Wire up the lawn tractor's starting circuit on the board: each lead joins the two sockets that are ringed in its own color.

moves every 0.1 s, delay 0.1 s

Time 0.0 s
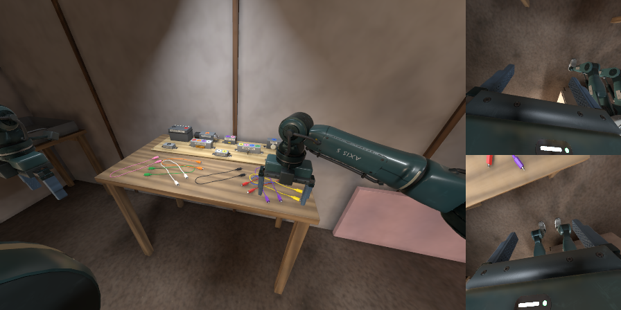C530 R534585335500600500595500468110e590542286 L366579336501600500595499468110e387494271 E518531

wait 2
L501501500500502500500
L502502500500504499500
L503503500500506499500
L503503501500509499500
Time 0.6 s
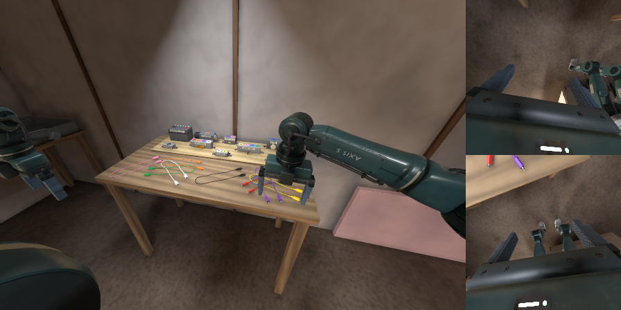C530 R534585335500600500595500468110e590542286 L366579336502600500593498464110e387495271 E518531

L505504501500512499500
L507505501500514498500
L508506501500517498500
L509507502501519497500
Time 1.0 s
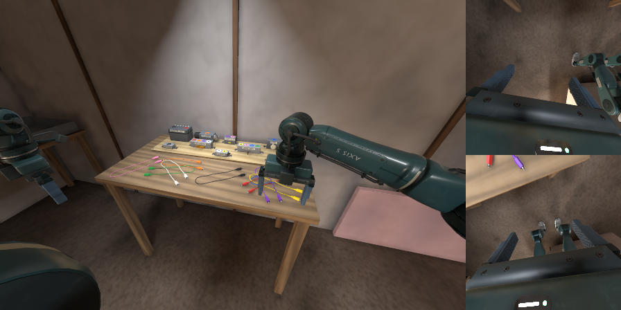C530 R534585335500600500595500468110e590542286 L368581336503600499587497450110e385496270 E518531

L511508503501522497500
L512508503501524497500
L513508503502527497500
L514508504503529497500e490515497
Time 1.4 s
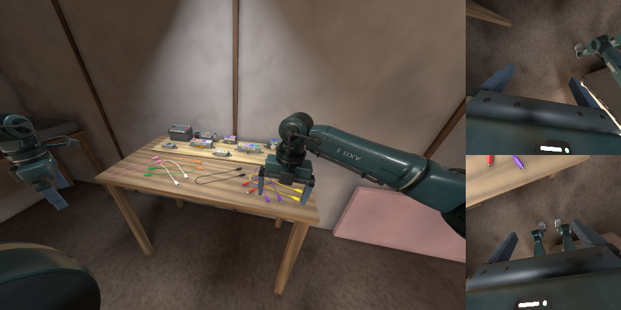C530 R534585335500600500595500468110e590542286 L373584337508600499563495422110e383500270 E518531

L516508505503531497500e490517498
L517508506504533497500e491517499
L518507507505535497500e491517500
L519506508506537497500e492517502
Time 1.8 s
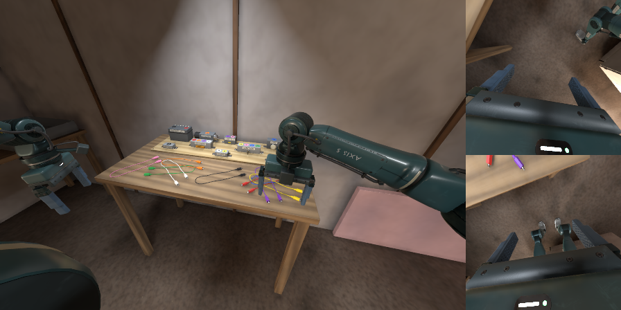C530 R534585335500600500595500468110e590542286 L379587339511599500526497404110e379507269 E518531

L521506508506539497500e493517502
L522505509507540498500e493519502
L523503511509541498500e493521503
L524502512510543499500e494521504
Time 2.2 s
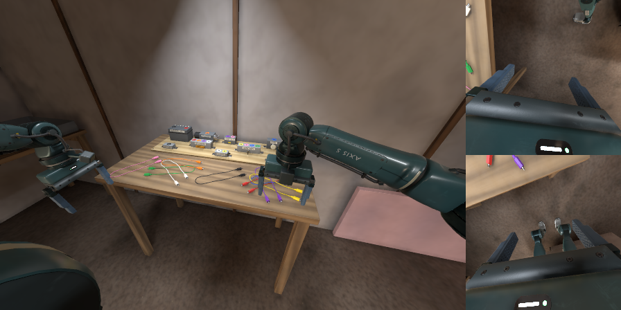C530 R534585335500600500595500468110e590542286 L389589343516599502463508407110e375514270 E518531

L525500513511544499500e495521505
L525499513512545500500e496521507
L525498512512545501500e497519507
L525498511513546502500e498519508
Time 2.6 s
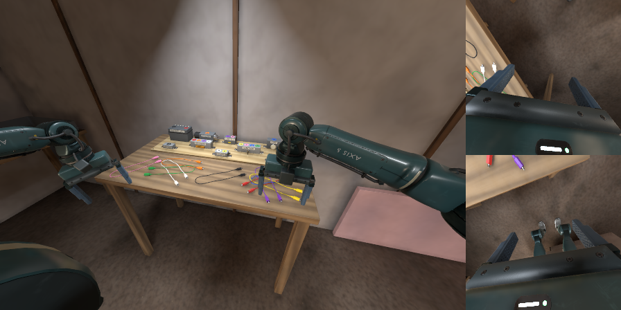C530 R534584335500600500595500468110e590542286 L399589349520598507415520451110e373523272 E518531

L523499509512546504500e498519506
L521500506512546505500e499517506
L520500504511545506500
L519500503511545507500
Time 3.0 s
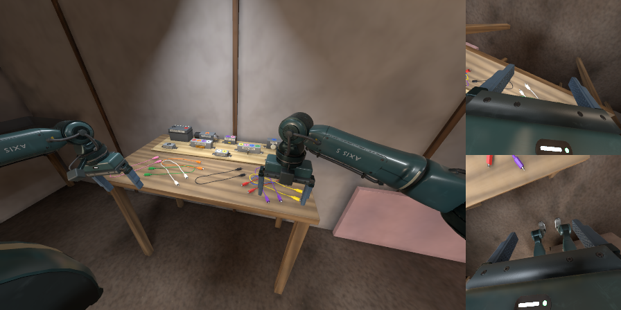C530 R534585335500600500595500468110e590542286 L409589352519597511403517519110e372531275 E518531

L517501502510545507500
L517500502510545508500
L517500501509545509500
L517499502509544509500
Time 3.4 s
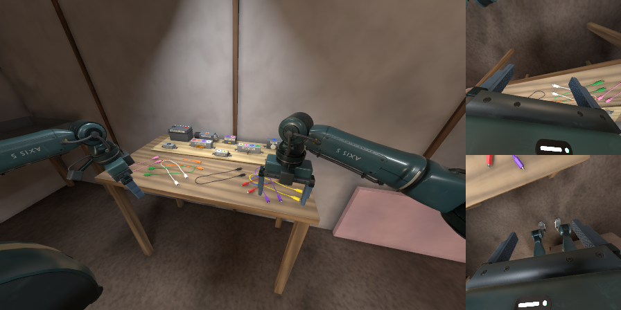C530 R534585335500600500595500468110e590542286 L416589353516598514436500577110e373536278 E518531

L516498503509543509500
L516497503509543510500
L516496503509542510500
L516496503509540510500
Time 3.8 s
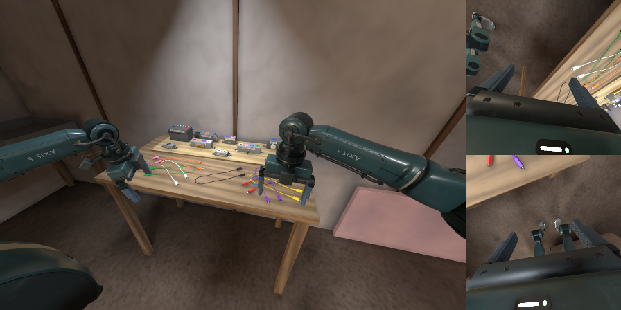C530 R534585335500600500595500468110e590542286 L423588354511598518495483598110e374541282 E518531

L515495503509538510500e503506508
L515494503508536510500
L514493503508535511500e503504509
L514493503508534511500
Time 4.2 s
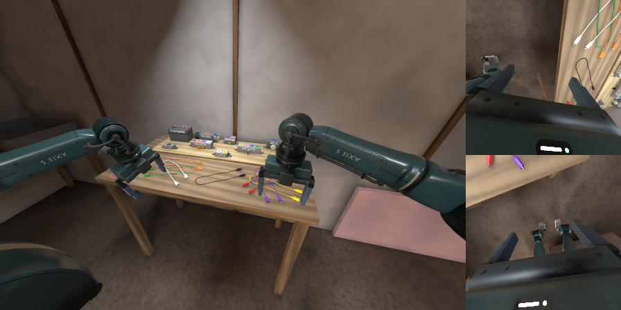C530 R534585335500600500595500468110e590542286 L429586355508597524550475583110e376545286 E518531

L513492503507531511500
L512493503506529511500
L511493503506527510500
L511493503506525509500
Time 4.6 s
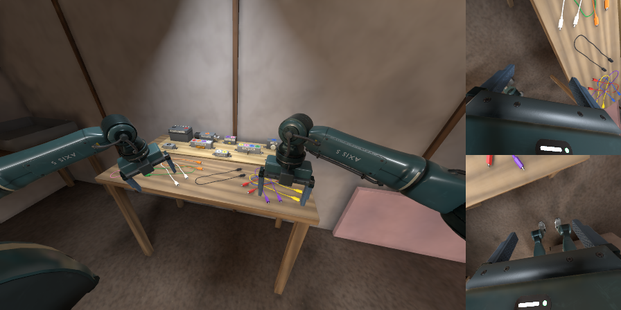C530 R534585335500600500595500468110e590542286 L435583357505595531585479549110e378547289 E518531

L509493502506523509500e501494505
L509494502505520509500e501493504
L507493502505518508500e502496504
L507495501504516507500e502498504
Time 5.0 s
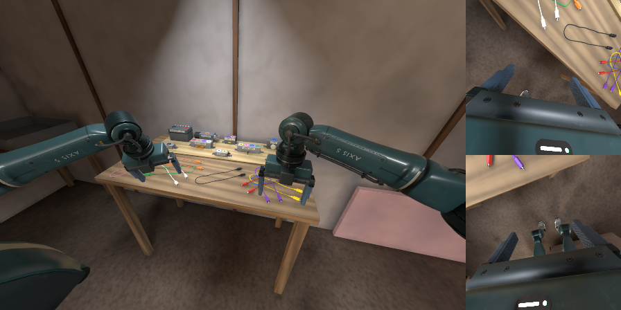C530 R534585335500600500595500468110e590542286 L438580358503593537598489518110e379546292 E518531

L506495501503514506500
L505496502503511505500
L504497501502508504500
L503498500502506503500
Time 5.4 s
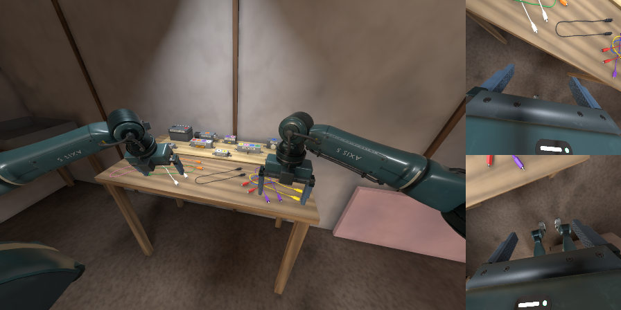C530 R534584335500600500595500468110e590542286 L441578358503591541600497498110e380545293 E518531

L502498500501504502500
hold
hold
R502500499500500500460
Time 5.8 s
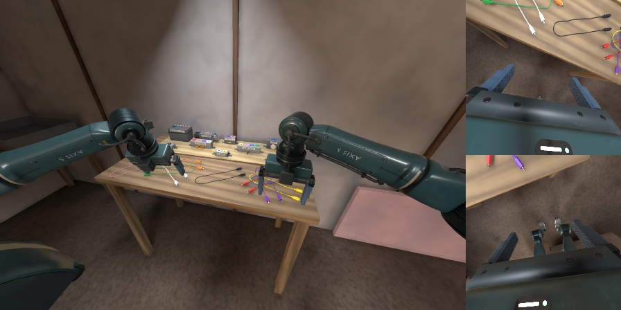C530 R534584335500600500595500468110e590542286 L441577358503591542600500494110e380546294 E518531

R512499495502501499460
R525498489503502499460
R539497484505503499460
R547497480506504498460
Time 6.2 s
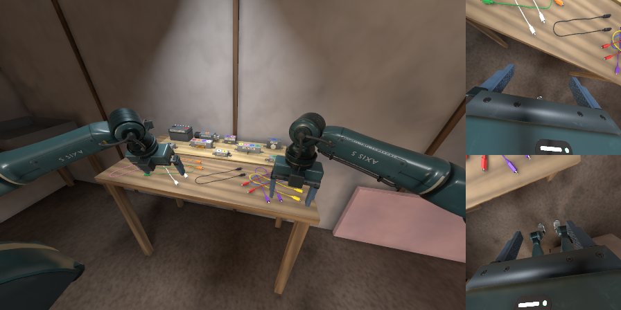C530 R542584332501600503594500467083e595542283 L442577358503591542600500494110e380546294 E518531

R550496478506505497460
R550496478506505497460
R550496479506504497465
R550496479506504497500
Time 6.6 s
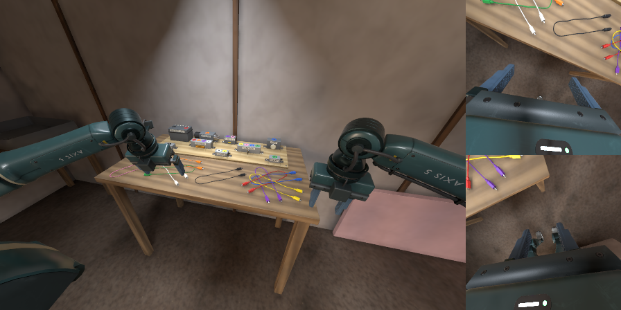C530 R563582323505599513592500460047e613542269 L441577358503591542600500494110e380546294 E518531

R550496478506504497500
R550496478506505497500
R550496479506505497500
R551496479506504496500
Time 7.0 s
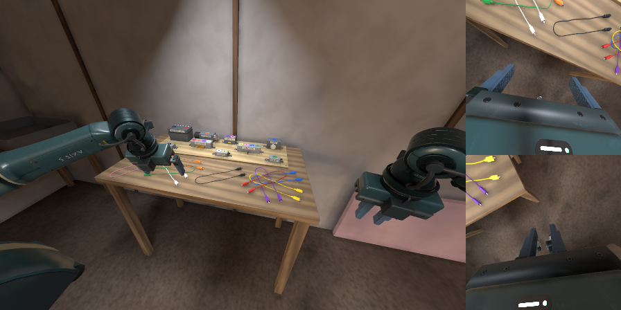C530 R584580314511597522589501454026e626542249 L441577358503591542600500494110e380546294 E518531

R551496478506504496500
R551495478506505496500
R551496478506505497500
R549496479506504496500
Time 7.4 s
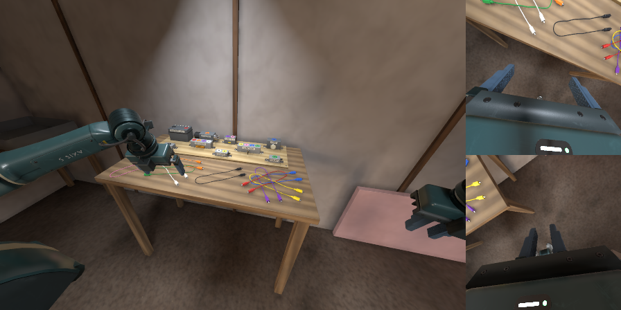C530 R606578304518594530586500449026e632542227 L441577358503591542600500494110e380546294 E518531

R542496482505503496500
R532497486504503497500
R518499492
hold
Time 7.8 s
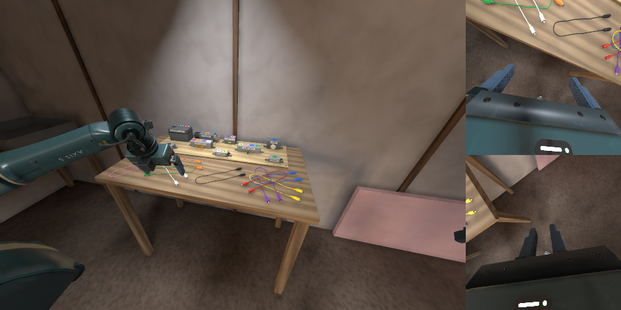C530 R622577297523591535583500445026e632542209 L441577358503591542600500494110e380546294 E518531

R501500500
hold
hold
B501502500
B504506501
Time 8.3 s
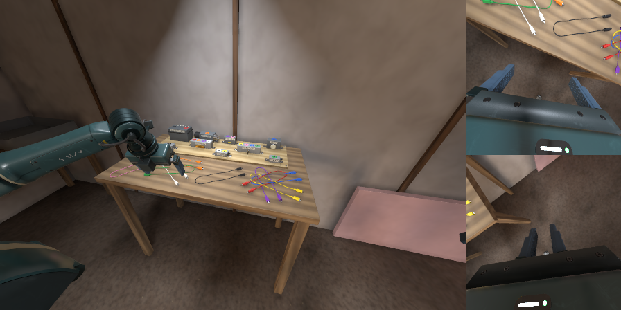C530 R623577297523591535583500445026e632541207 L441577358503591542600500494110e380546294 E518531

B507511502
B509515503
B511519503
B514523504
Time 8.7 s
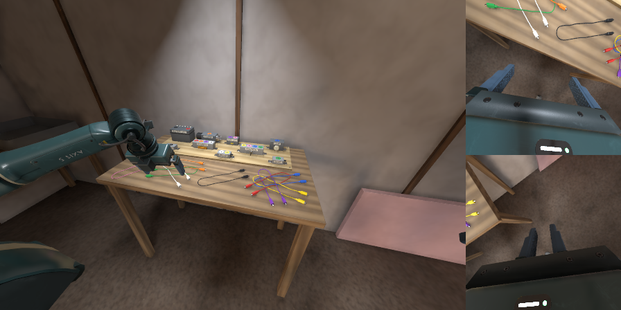C530 R623577297523591535583500445026e632541207 L441577358503591542600500494110e380546294 E518531

B516527504
B518530505
B520532505
B521534506
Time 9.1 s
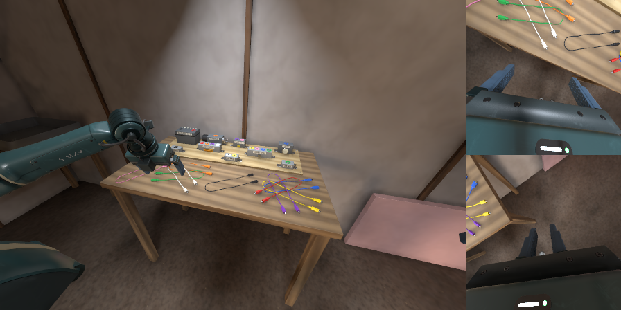C530 R623577297523591535583500445026e633541205 L441577358503591542600500494110e382546293 E518531

B522536506
B523538506
B523538506
B523539506
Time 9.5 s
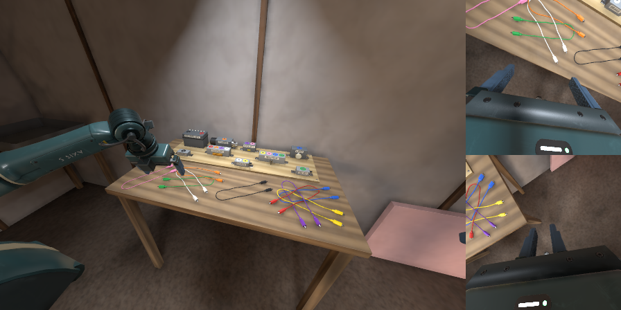C530 R623577297524591535583500445026e633541205 L441577358503591542600500494110e382546292 E518531

R500500500 L500500500 B523539506
B523538506
B523536506
B521534506
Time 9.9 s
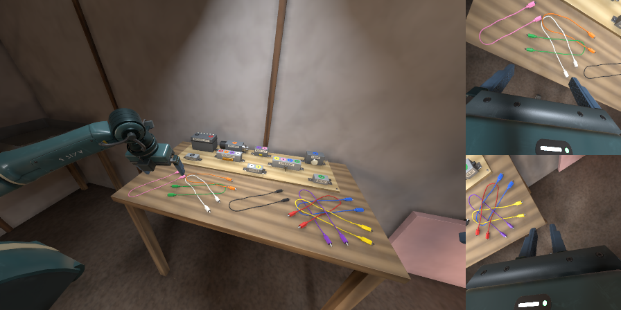C530 R623577297524591535583500445026e632541207 L441577358503591542600500494110e380546294 E518531

B520532506
B518530505
B516527504
B514523504
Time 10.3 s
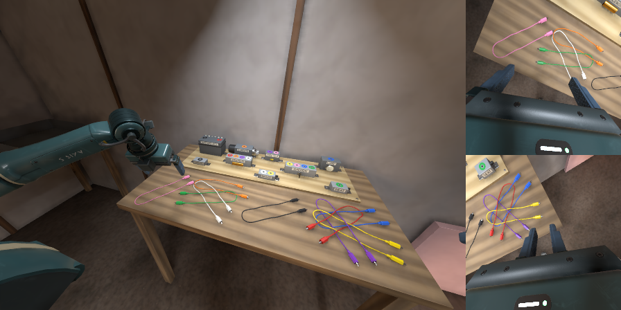C530 R623577297524591535583500445026e633541206 L441577358503591542600500494110e381546293 E518531

B512519503
B509516502
B507512502
B504507501
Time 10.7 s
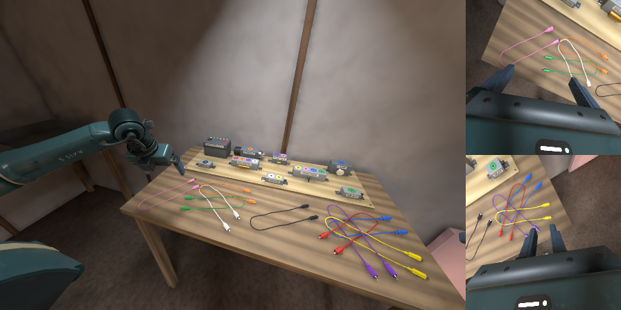C530 R623577297524591535583500445026e632541207 L441577358503591542600500494110e381546293 E518531

hold
hold
hold
hold
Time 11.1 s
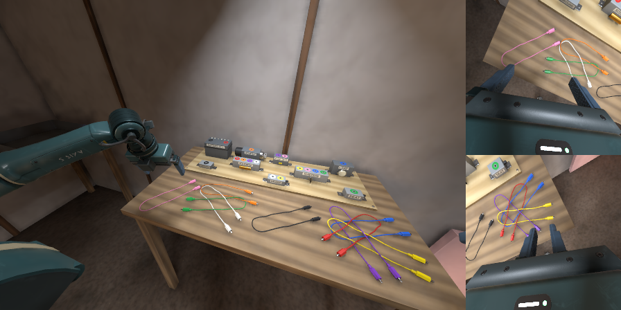C530 R623577297523591535583500445026e632542208 L441577358503591542600500494110e380546294 E518531

hold
E490504
E466513
E441523
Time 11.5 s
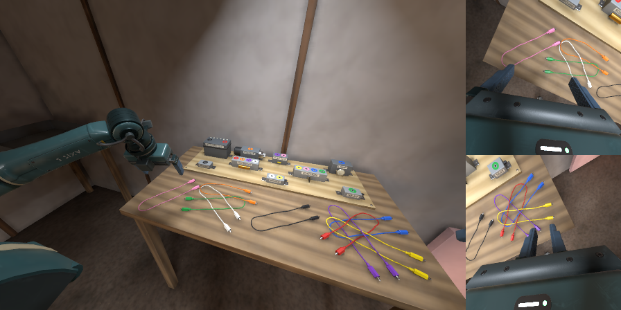C531 R622577299523591536584500446026e632541210 L439577357502591542600500496110e379545292 E517531

E428528
E438524
hold
hold
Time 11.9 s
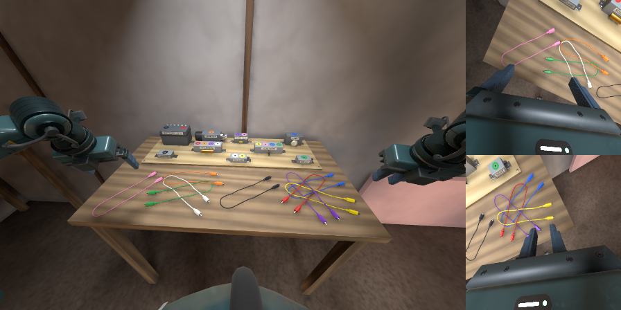C536 R602575328514591540595500468026e633540243 L410575340492591541598500520110e368544262 E503537

hold
hold
hold
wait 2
L510503502497496499460
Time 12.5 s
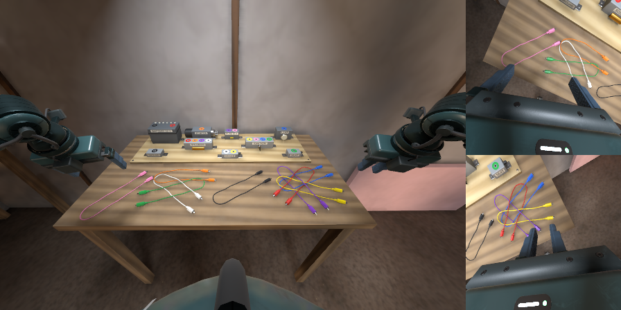C538 R595575334511591541597500474026e632539252 L404575335489591541597500526110e366543254 E500538

L521506504495492498460
L531509506492488498460
L536511506491485497460
L540512507490484495460
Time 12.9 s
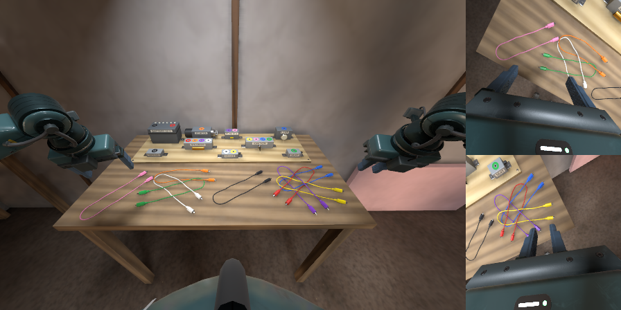C538 R595575334511591541597500474026e632539252 L411577336487594533593500536092e370547265 E500538

L540512507490484495460e525506542
L540511507491484494460e525499537
L540510507491483494461e523493532
L541511507492483493500e522491528
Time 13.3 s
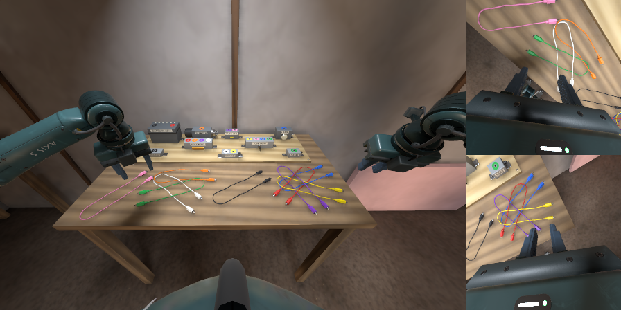C538 R595574334511591541597500474026e632539252 L426581339488598518584500554061e380550283 E500538

L541511508492484493500e525495527
L541510508493484492500e526504524
L542511508493484492500e526508521
L542511508494484491500
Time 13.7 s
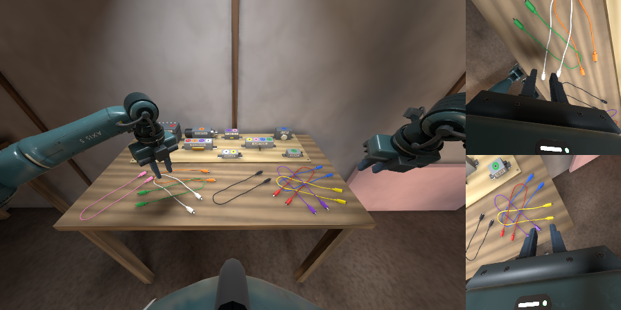C538 R595575334511591541597500474026e632539252 L446586342496600503566500575026e391549295 E500538

L542510508494484491500
L542510509495484490500
L542511509496483490500
L542510510496483490500
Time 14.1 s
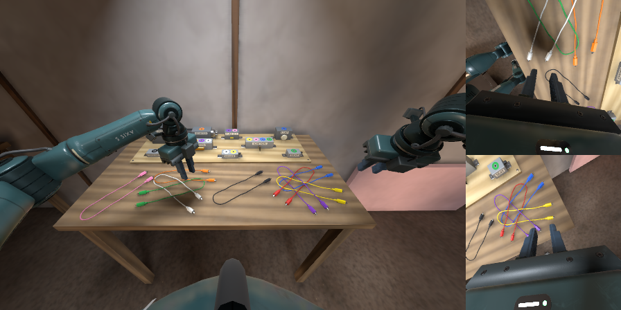C538 R595575334511591541597500474026e632539252 L464591346510599494546500589026e402553302 E500538

L542510510496484490500
L542509510498484490500
L542510510498484489500
L542509511499484489500
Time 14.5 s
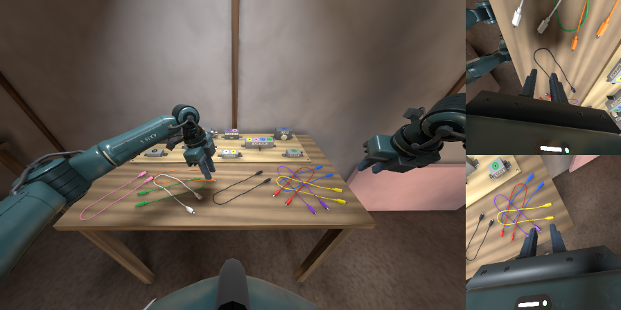C538 R595575334511591541597500474026e632539252 L482595350526596493524501597026e412558306 E500538

L542510512499484489500
L542509512500484489500
L542509511501484489500
L542509512502484489500
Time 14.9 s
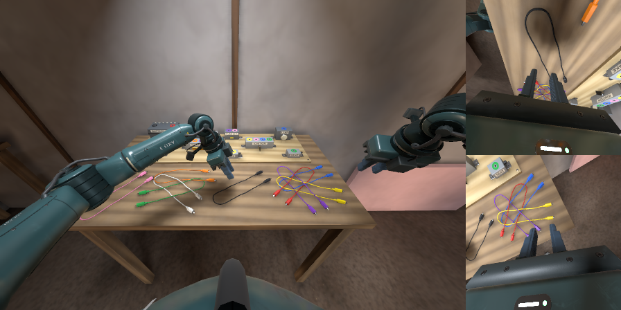C538 R595575334511591541597500474026e632539252 L500599355542591499500501600026e421563307 E500538

L541509512502484489500
L541509512502483489500
L541509512503483490500
L539511513504484490500
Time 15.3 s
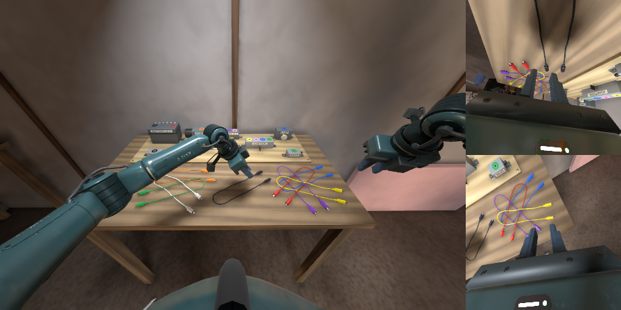C538 R595575334511591541597500474026e632539252 L517603360554583513476501597026e429569307 E500538

L536514513504485490500
L526518511504487492500
L516520507504489494500
L507518505503493496500
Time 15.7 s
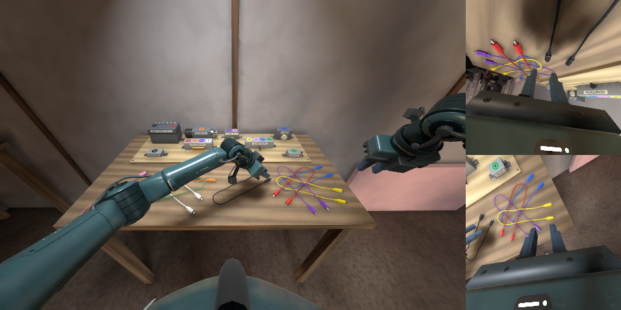C538 R595575334511591541597500474026e632539252 L532609366560574530455501589026e438575305 E500538

L504514503502497498500
L502509503
L502505501
L501502500
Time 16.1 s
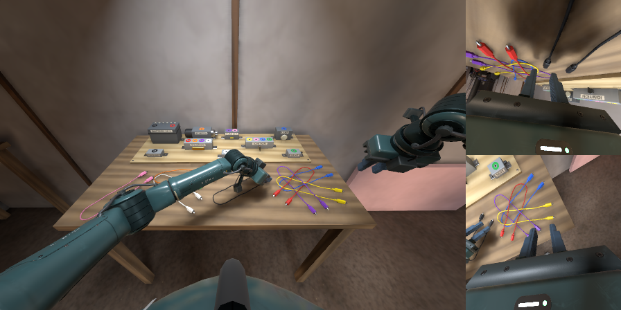C538 R595575334511591541597500474026e632539252 L535615367561571536449500586026e440578304 E500538

hold
hold
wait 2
L502503503500499500500
L503507505
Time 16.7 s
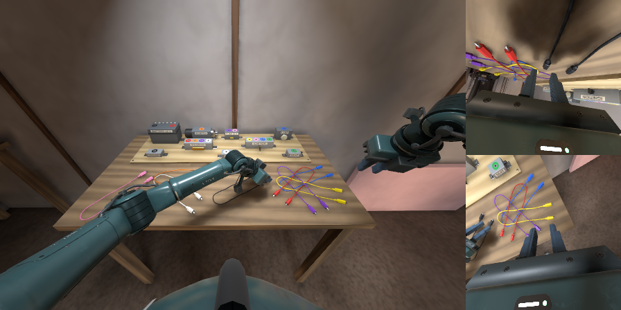C538 R595575334511591541597500474026e632539252 L535616367561571536449500586026e441579303 E500538

L504510504
L502511504
L501510502500499500500
L501510501
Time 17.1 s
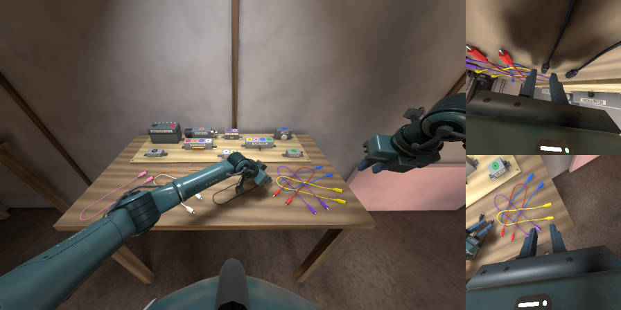C538 R595575334511591541597500474026e632539252 L536620369561571536449500586026e444579303 E500538

L500508500
L500505500
L500503500
hold
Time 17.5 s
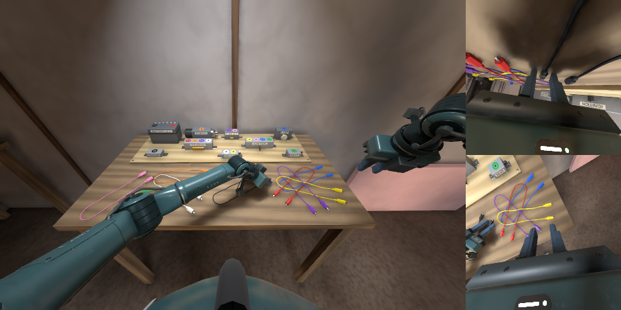C538 R595575334511591541597500474026e632539252 L537623370560571537448500585026e445580302 E500538

hold
L500503500499500500474
hold
hold
hold
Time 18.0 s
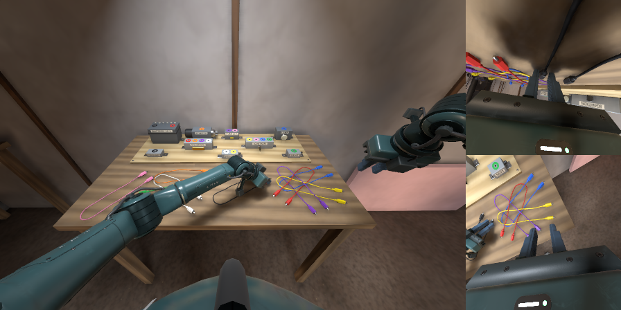C538 R595575334511591541597500474026e632539252 L536622370561570537448500585018e445580302 E500538

hold
hold
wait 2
L498491500499502502500
L495480501498505503500
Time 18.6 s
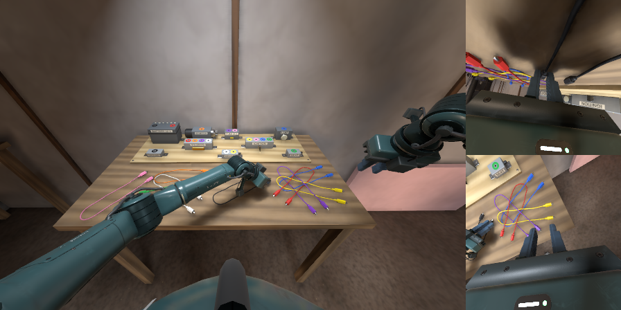C538 R595575334511591541597500474026e632539252 L536622370561571537448500585013e445580302 E500538

L493471502497510506500
L492470499496514508500
L492468496496516510500
L491469493496516510500
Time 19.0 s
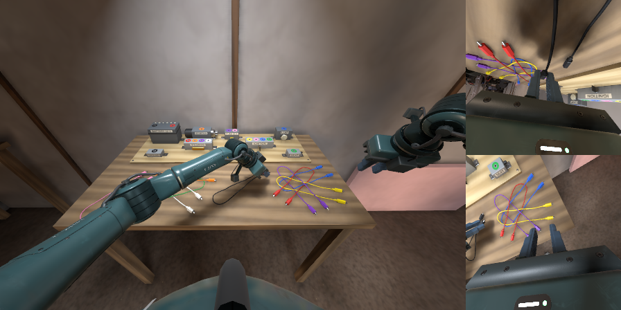C538 R595575334511591541597500474026e632539252 L533611369558578524462500593013e444572307 E500538

L491469490496516511500
L490471489497516511500
L490471487498516511500
L489471487498515511500
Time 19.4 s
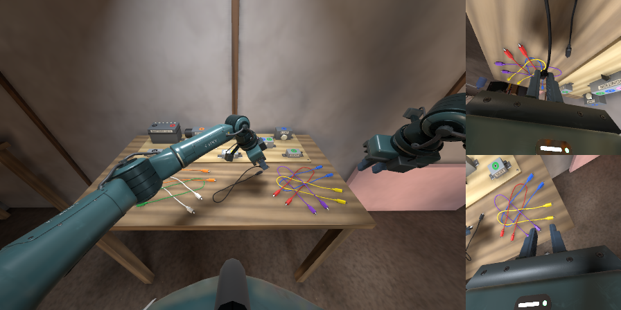C538 R595575334511591541597500474026e632539252 L529598365549587507485500599013e447561311 E500538

L489470488499516511500
L489471488500516511500
L489471488501516511500
L489471488501516511500
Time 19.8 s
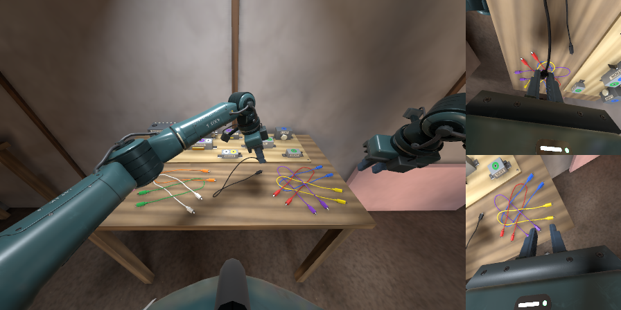C538 R595575334511591541597500474026e632539252 L525587360537593498506500600013e449550313 E500538

L489470489502516511500
L489470489502516511500
L489470489503516510500
L489470490504516510500
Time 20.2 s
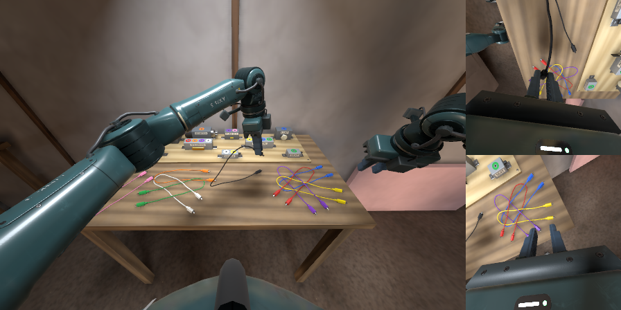C538 R595575334511591541597500474026e632539252 L520574355520598494529500596013e453539313 E500538

L489470490504516510500
L489469490505516510500e499469496
L489469490506516509500e497465496
L489469491506515509500e496463493
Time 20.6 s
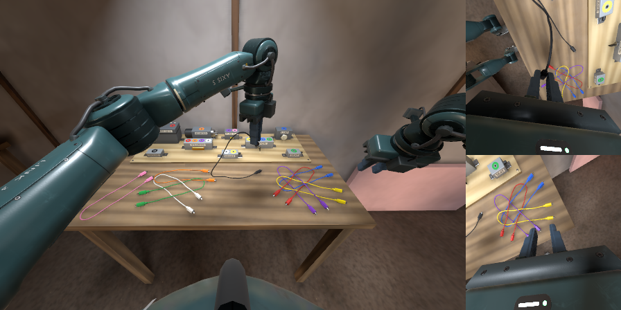C538 R595575334511591541597500474026e632539252 L515559350502600498554500584013e453528313 E500538

L489470492506515509500e496461490
L489469492507516508500e494462489
L490468492508516507500e494464488
L490468492508516507500e493465486
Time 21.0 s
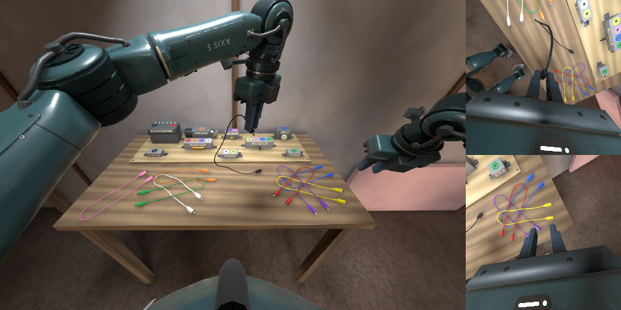C538 R595575334511591541597500474026e632539252 L510546346491599509572500570013e451512309 E500538

L490469492508516507500e492467484
L491469492508516506500e491469483
L491468492509516506500e489473484
L491468492510515505500
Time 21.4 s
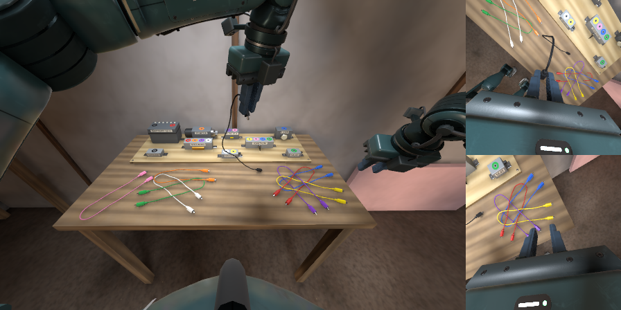C538 R595574334511591541597500474026e632539252 L506532343485596524586500551013e448498302 E500538

L492469492510515505500
L492468493510516504500
L493467493510516503500
L493468492510516503500
